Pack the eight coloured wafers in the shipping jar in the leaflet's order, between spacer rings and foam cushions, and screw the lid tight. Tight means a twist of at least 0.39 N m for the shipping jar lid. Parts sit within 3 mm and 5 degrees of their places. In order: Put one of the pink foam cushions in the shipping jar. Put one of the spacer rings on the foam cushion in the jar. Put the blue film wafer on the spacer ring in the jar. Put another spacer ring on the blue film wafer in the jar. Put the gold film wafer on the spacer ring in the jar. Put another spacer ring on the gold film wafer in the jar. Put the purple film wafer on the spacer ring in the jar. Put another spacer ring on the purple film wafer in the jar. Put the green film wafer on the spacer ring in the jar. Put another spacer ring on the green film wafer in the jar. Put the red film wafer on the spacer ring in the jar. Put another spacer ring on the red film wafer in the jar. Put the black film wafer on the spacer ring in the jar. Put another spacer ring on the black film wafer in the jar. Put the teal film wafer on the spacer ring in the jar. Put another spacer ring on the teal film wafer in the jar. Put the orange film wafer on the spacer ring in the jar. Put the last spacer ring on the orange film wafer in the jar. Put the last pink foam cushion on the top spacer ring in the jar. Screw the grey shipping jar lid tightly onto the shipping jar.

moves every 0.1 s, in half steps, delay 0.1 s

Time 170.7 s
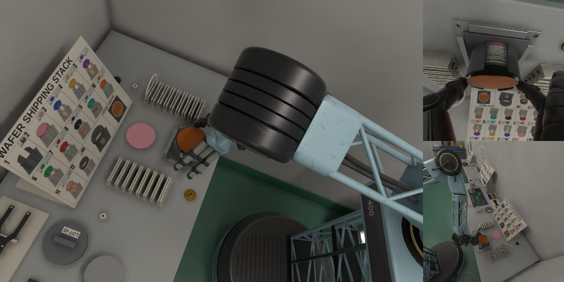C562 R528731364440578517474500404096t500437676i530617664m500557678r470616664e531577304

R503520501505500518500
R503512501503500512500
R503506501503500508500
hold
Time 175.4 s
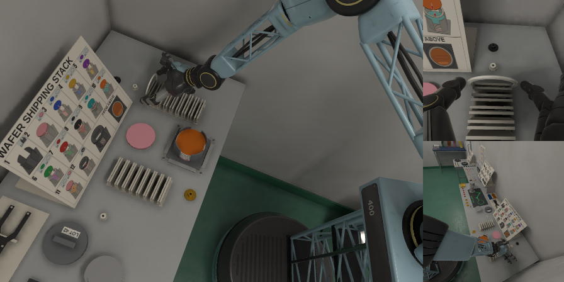C562 R491736418434571525535500594108t500433676i530624657m500564678r470625657e589584383

Rt500501500i500496504m500498500r500495504
Rt500497500i500501500m500498500r500501500
Rt500502500m500496500r500501499
Rt500505500
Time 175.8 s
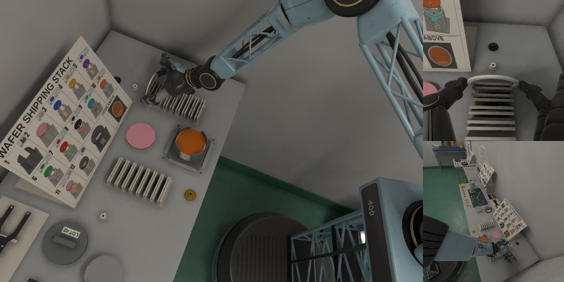C562 R491736418434571525535500594100t500436676i530623658m500560678r470622659e588585383

Rt500506500
Rt500502500i500499501m500497500r500498502
R500496500i500497502m500496500r500495504
R500488500t500501500i500496503m500495500r500494505
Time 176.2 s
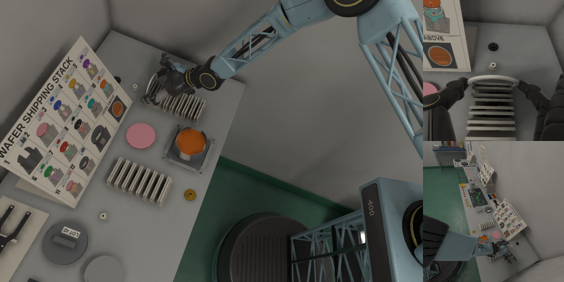C562 R491736418434571525535500594096t500438676i530624658m500558678r470623658e588585383

R500472500t500502500i500497503r500493505
R502452499t500503500i500494504r500495504
R501436497
R501426497502498499500
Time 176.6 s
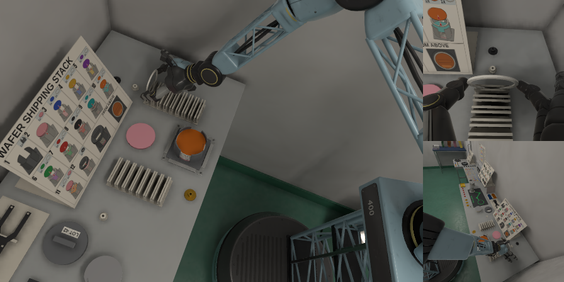C562 R491729418434571525535500594095t500438676i530617663m500557678r470616663e590580382

R501426494505492497500i500498501r500498502
R505432489516480492500
R515448480530464484500
R520466469546444478500e463440445
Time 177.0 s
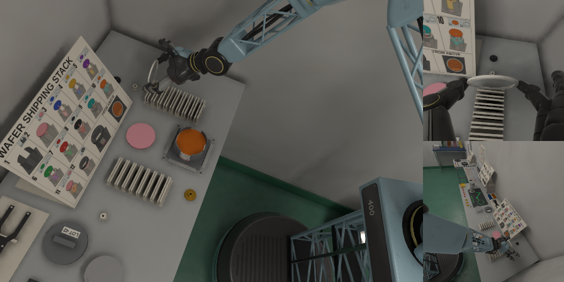C562 R492715416435572524525491596095t500438676i530614665m500557678r470615665e592567378

R527484458557430473500e445448433
R533494446563424472500e434454424
R539498440563424472500e429458417
R543500435561424473500e428464411
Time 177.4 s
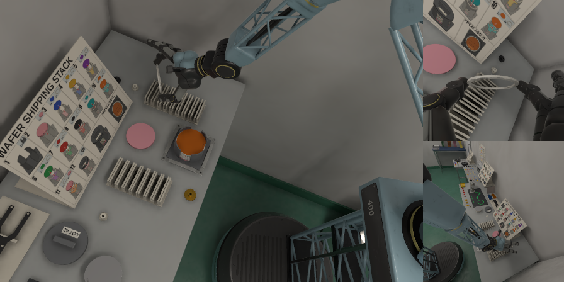C562 R498711407436574522473452583095t500438676i530614665m500557678r470614666e582555365

R545500431559424472500e427472407
R548502429557426473500
R548500429557426473500
R549502430556424476500
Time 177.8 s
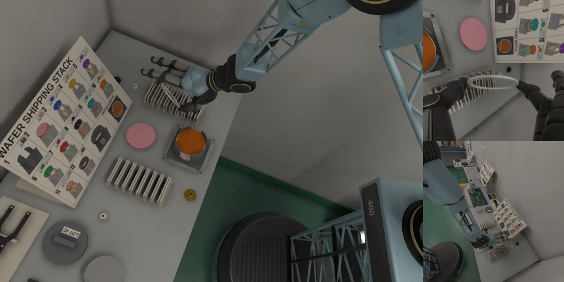C562 R508711392439577520429436530095t500438676i530614665m500557678r470614666e568549346

R548502431556422476500
R548504431555422474500
R545502431556422476500
R543504435556420476500
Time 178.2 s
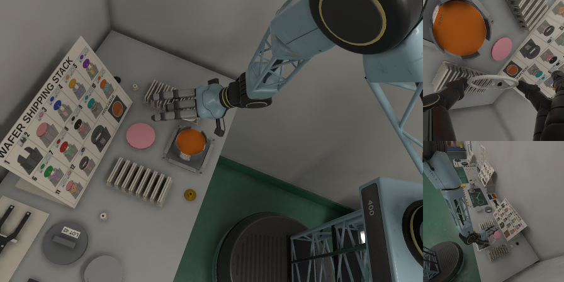C562 R518711378442579517422451461095t500438676i530614665m500557678r470614666e555548328

R539514444556418476500
R532528454555418477500
R524548464544432482500
R518560476533450487500
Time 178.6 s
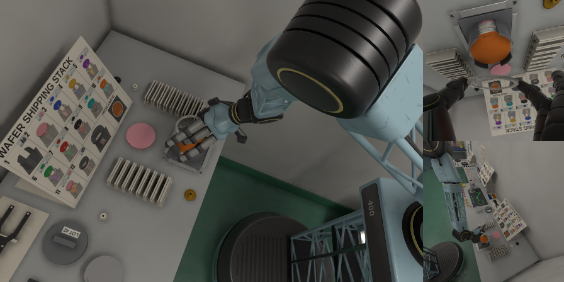C562 R526715367445582515457488411095t500438676i530614665m500557678r470614666e543554308

R511556488519472492500
R504540495
R502520499502498499500
hold
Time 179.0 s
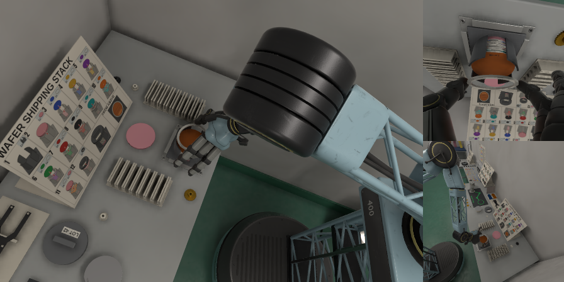C562 R528725365446583515473500404095t500438676i530614665m500557678r470614666e534568302

hold
R499500498500502500500
R500500500
hold
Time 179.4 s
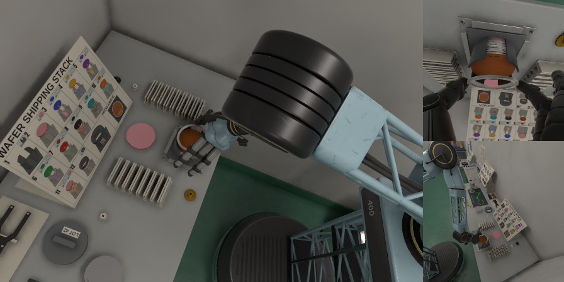C562 R528725364446583515473500404095t500438676i530614665m500557678r470614666e533569302

hold
R500502500
R500506500
R500512500
R500518500501500502500
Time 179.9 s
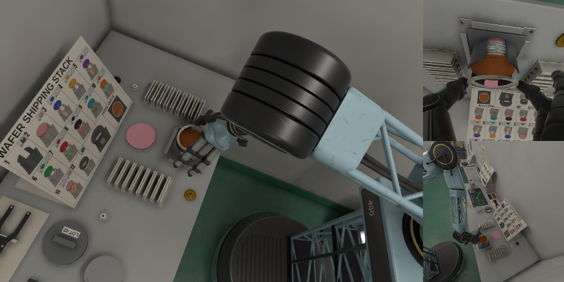C562 R528726364446583515473500404095t500438676i530614665m500557678r470614666e533570302

R502522499502500511500
R503524498505500518500
R506526501506500523500
R504526502506500523500
